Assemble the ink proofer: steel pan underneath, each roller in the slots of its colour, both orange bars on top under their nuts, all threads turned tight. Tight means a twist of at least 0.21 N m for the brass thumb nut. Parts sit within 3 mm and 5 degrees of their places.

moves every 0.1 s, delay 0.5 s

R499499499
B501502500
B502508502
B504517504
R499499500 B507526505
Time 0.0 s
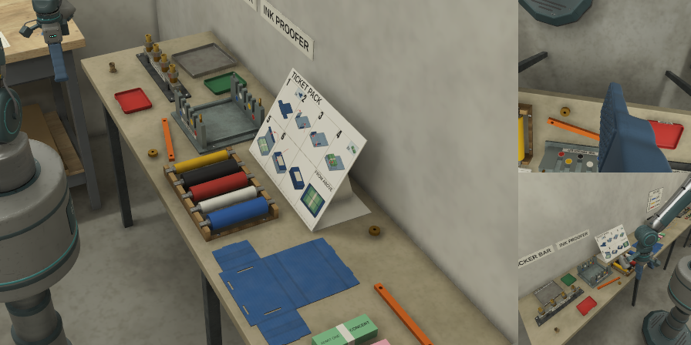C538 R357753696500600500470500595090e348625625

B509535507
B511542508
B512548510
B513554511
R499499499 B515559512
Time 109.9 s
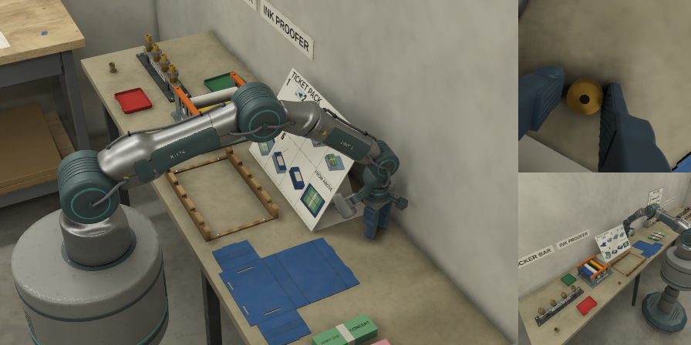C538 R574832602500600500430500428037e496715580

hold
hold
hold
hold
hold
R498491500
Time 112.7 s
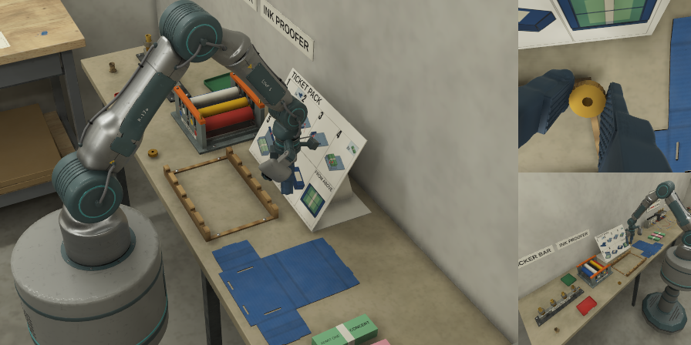C538 R514805624501600499508499400028e459669590

R467495542501486501500
R467495541501486500500
R468494541501486500500
R467494541500486501500
R467494541500486501500
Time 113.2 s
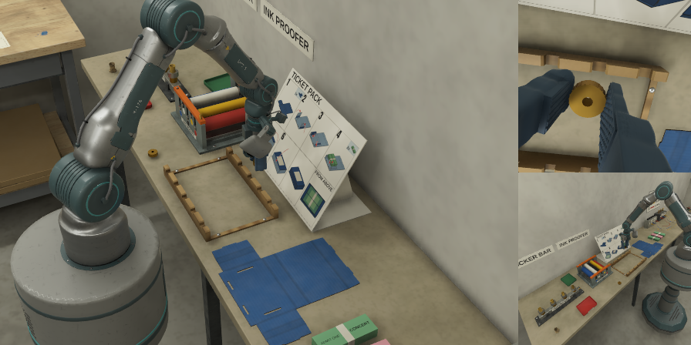C538 R496802647501600499534499406028e449669602

R467494542501486500500
R467494541501486500500
R468494541501486501500
R468495540501486501500
R471495536501488500500
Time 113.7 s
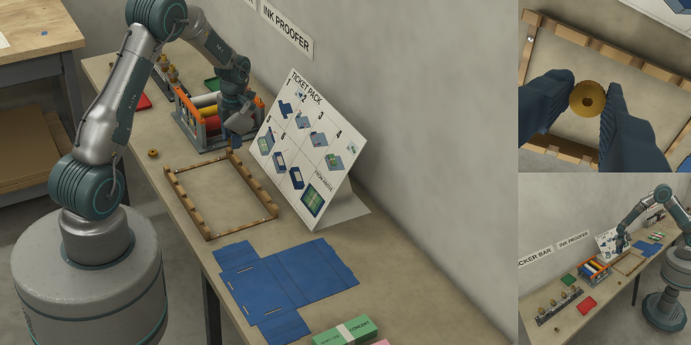C538 R478800670501600499557499418028e439671613

R475495531501490500500
R482495522501492501500
R489497513500495501500
R495498505
R498498501501499500500
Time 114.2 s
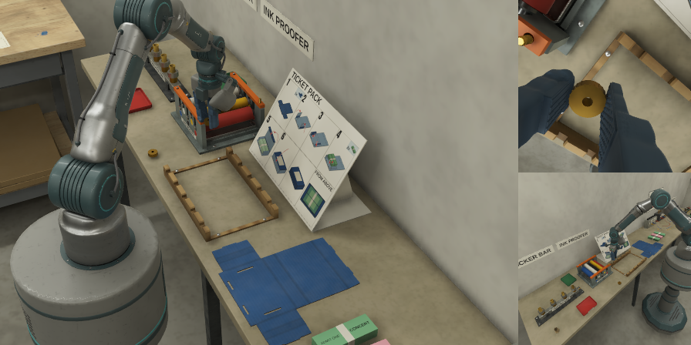C538 R461798693501600499577499436028e430677623

hold
hold
hold
hold
R500499498
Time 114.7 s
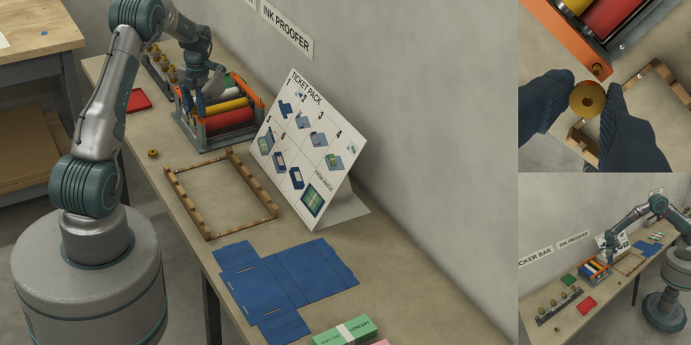C538 R454797702500600499583499444028e428680627

R501499497
hold
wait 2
R502499503
R505500507
R506502508
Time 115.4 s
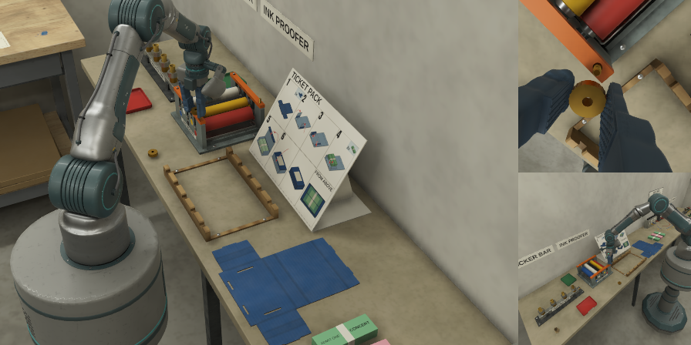C538 R455797702500600500583500444028e428680626

R504503506
R502503502
R500504499
R500505499
R499505499
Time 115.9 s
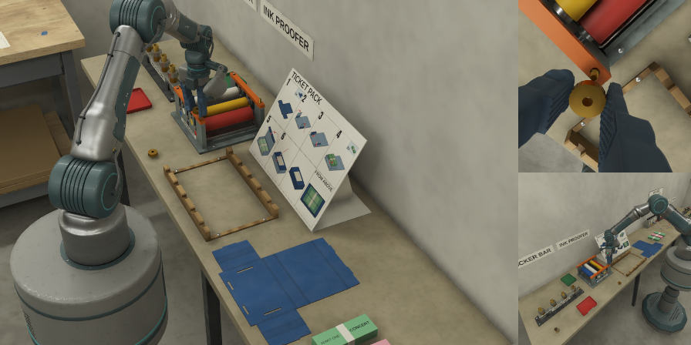C538 R456798704500600500583500444028e429683628

R499505499
R499504498
R500502498
hold
hold
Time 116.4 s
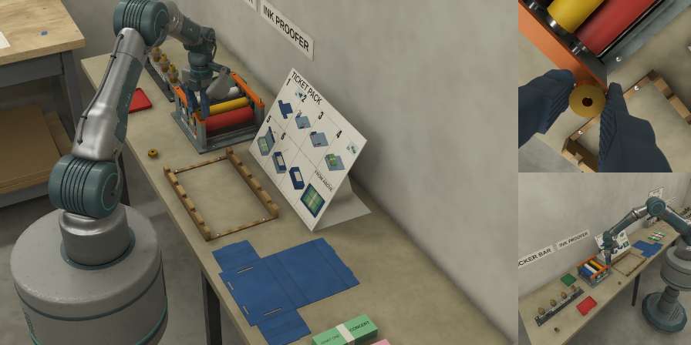C538 R457801706500600500583500444028e430685630

R499499498500510500500
R498499497500521500500
R497499496500533500500
R495499495500544500500
R494499496501551500500
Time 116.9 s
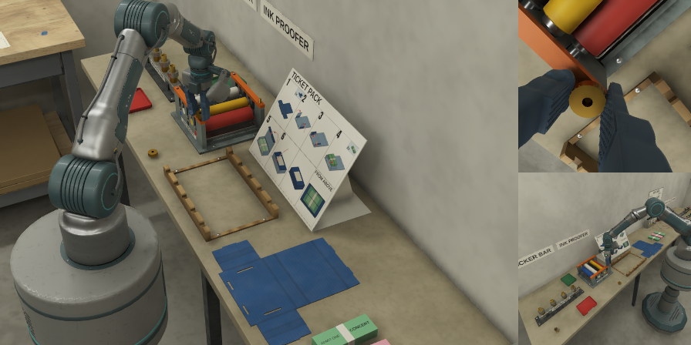C538 R457802706500600500583499444028e430686630

R493499496501555500500
R493499498500556500500
R493499499500556500500
R493499500501556500500
R493499501501556500500
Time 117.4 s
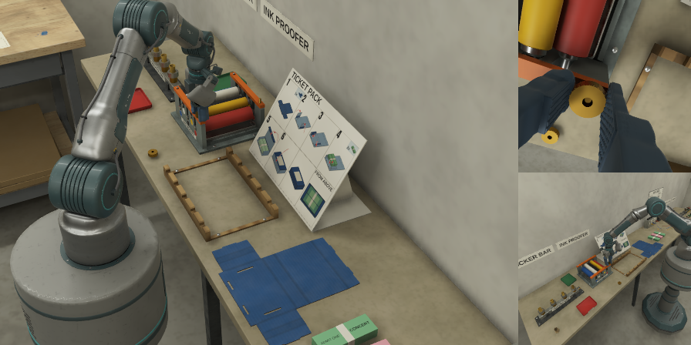C538 R455803704501600500521500402028e429684629

R494499503501556500500
R495499504501556500500
R496499505501556499500
R497499505501556499500
R499499506501556499500
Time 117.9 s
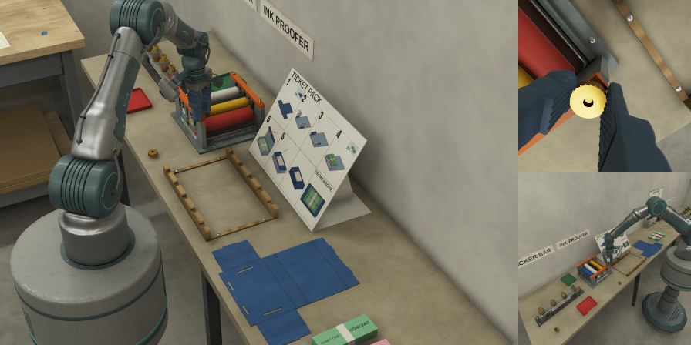C538 R452803705500600500433500426027e427684630

R500499506501556499500
R502499505501556499500
R503499505501557499500
R504499504501557499500
R505499503500556498500
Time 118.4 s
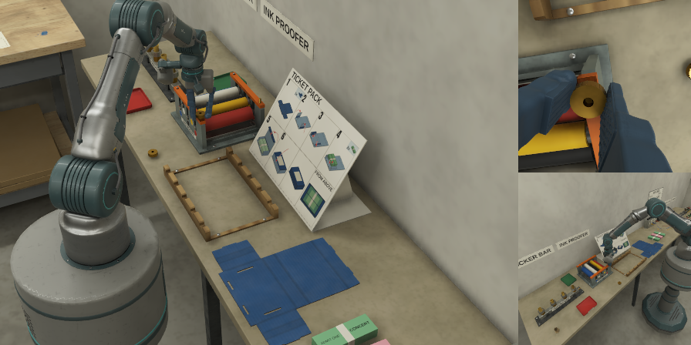C538 R451803708500600499402500521027e427686632

R506499502500556498500
R506499501500556499500
R506499499500556499500
R506499498500556499500
R506499496500556499500
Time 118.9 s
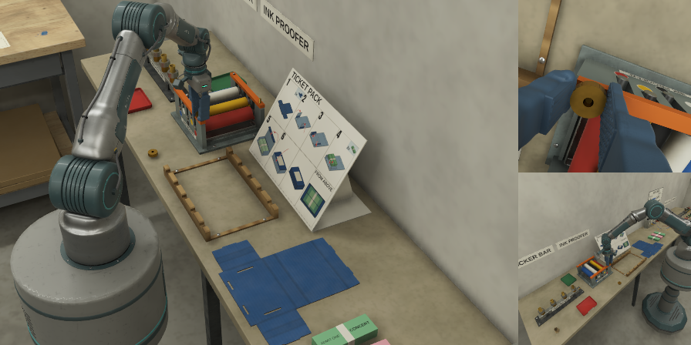C538 R453803711500600500470500596027e428689633

R505499495500556499500
R504499494500556499500
R503499494500554499500
R502499494500545499500
R501499495500534499500
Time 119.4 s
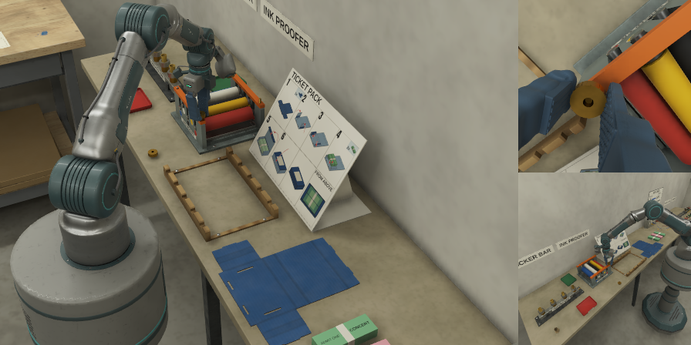C538 R456803710499600500575500566027e430689633

R501499497499519499500
hold
hold
hold
R502498500500490499510
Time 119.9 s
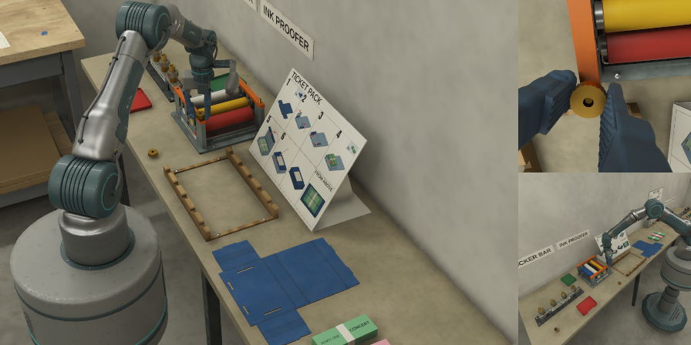C538 R457803708500600500600500494027e431687631

R504497501500479499500
R503497503500466500500
R502497505500455500500
R497498506500448500500
R493498506501445500500
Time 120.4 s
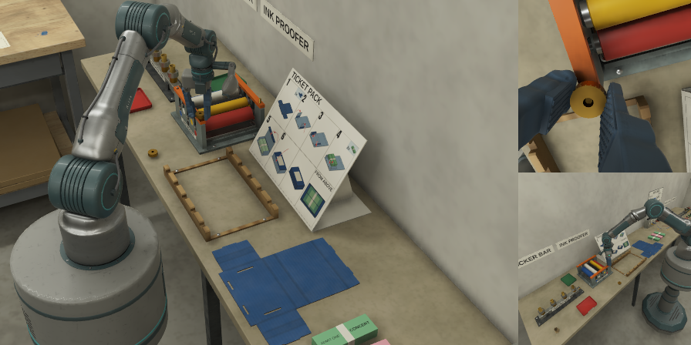C538 R457803708500600499600500498027e431688631

R492498504501444500500
R492498502500444500500
R492498501500444500500
R492499500500444500500
R491499498500444501500
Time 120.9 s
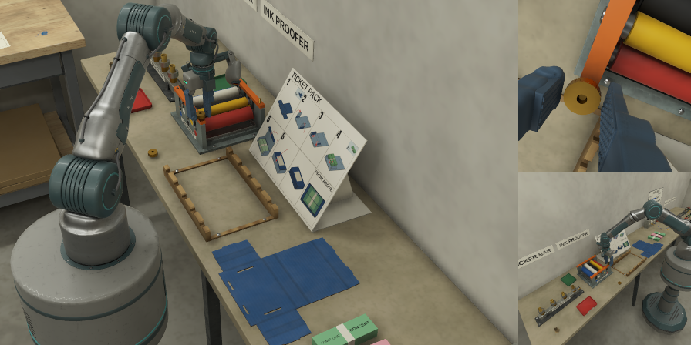C538 R457802711500600499572500569037e430690633

R491498496500444501500
R492498494500444501500
R493498492500444500500
R495499491500444500500
R496498491500444501500
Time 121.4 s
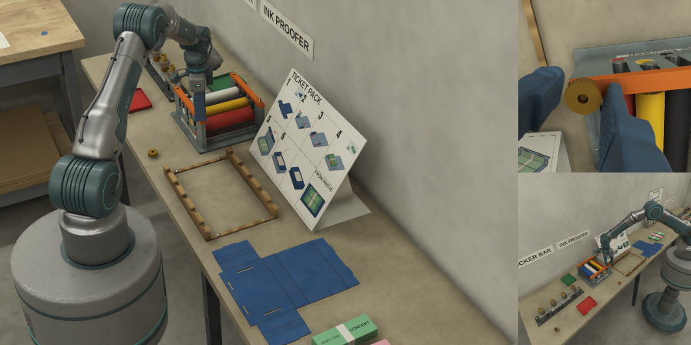C538 R453803712501600499476501597037e428689634

R498498490499444501500
R500498490499444500500
R502499490500444500500
R503498491500444501500
R505498491499444501500
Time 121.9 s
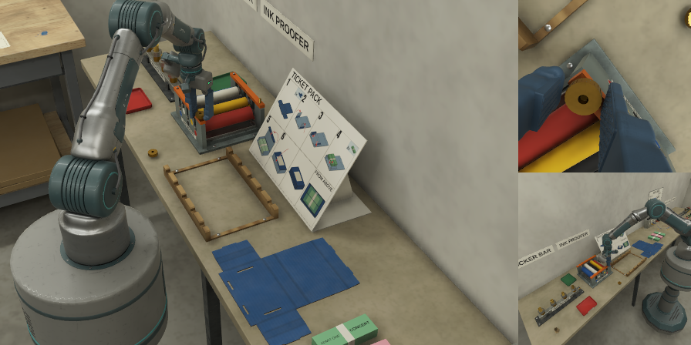C538 R450802709501600500404501527037e426686632

R506499493499444500500
R507499494500444500500
R507498496500443500500
R508498498499444500500
R508499500499444500500
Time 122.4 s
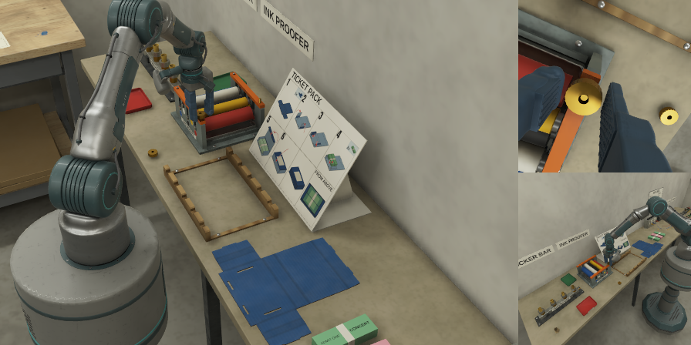C538 R451802704500600500428500430037e427683629

R508499501500444500500
R507498502500446500500
R504498504500455500500
R501499504500467500500
R500498502500482500500
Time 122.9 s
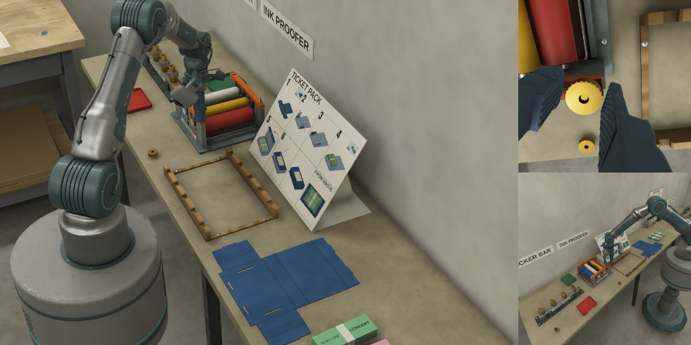C538 R455802703500600500525499403037e429684629

hold
hold
R499499498
hold
hold
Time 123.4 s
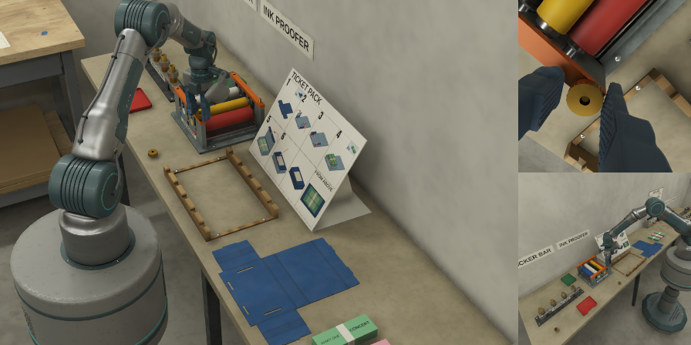C538 R458802706500600500583500444037e430686630

R498498498500509500486
R496498498500520500500
R495499497500534500500
R495499496501545499500
R494499496501551499500
R493499497500554500500
